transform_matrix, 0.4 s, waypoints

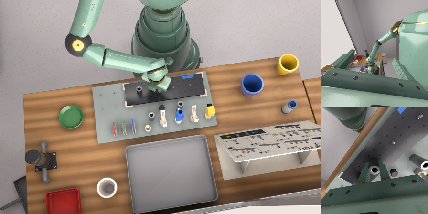R 374 -277 57, 0 0 -100, 85 53 0, 24. L 380 103 523, -26 -96 -7, -87 26 -42, 110. Base. Camera 794 -536 1367, -25 17 -96, 54 84 1
right matrix: -0.526 0.850 -0.004 0.374 0.850 0.526 0.003 -0.277 0.005 -0.002 -1.000 0.057; gripper: 0.024
left matrix: -0.420 -0.870 -0.259 0.380 0.049 0.263 -0.964 0.103 0.906 -0.417 -0.068 0.523; gripper: 0.110
base: 0.000 0.000 0.000

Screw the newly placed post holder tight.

right matrix: -0.517 0.856 -0.005 0.374 0.856 0.517 -0.003 -0.276 0.000 -0.006 -1.000 0.057; gripper: 0.039
